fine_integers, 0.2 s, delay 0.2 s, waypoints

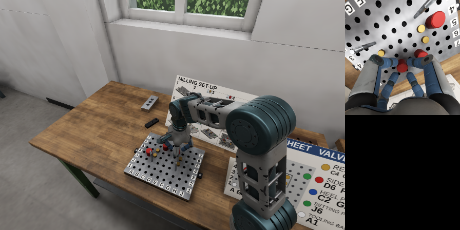R 430 357 926, 4 6 -100, 96 27 5, 38, tips 0 -28 158, 28 0 157, 0 29 157, -29 0 158. Base. Head 24 43. Camera 16 197 1553, 67 30 -68, 41 -91 0
43023,35740,92637,-18893,-25011,-1050,3803,0,-2847,15760,2848,0,15749,0,2856,15719,-2854,0,15764,0,0,0,4199,7501

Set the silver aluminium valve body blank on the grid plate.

44268,34104,98456,-18838,-24998,-1103,3934,0,-2852,15766,2845,0,15743,0,2982,15716,-2926,0,15762,4,0,-6,4183,7498
